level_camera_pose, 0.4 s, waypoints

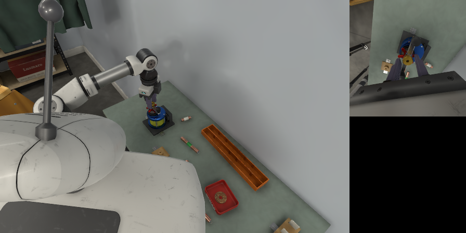R -110 667 688, -1 100 1, 36 0 93, 35. Camera 826, -1 74 67, 100 1 0
R472667422499600501536500593035

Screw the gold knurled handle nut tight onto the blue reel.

R473667422499600500496500600000
